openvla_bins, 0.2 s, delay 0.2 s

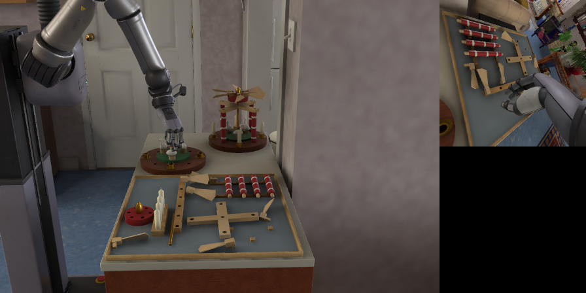R -135 -3 1312, -10 85 52, 51 49 -71, 11, tips 12 28 105, 20 51 106, 5 51 105, -8 34 56. Base. Camera 598, -1 -94 -35

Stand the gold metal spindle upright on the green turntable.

139 142 95 123 100 112 35 128 128 128 128 128 128 128 128 128 128 128 128 128 128 128
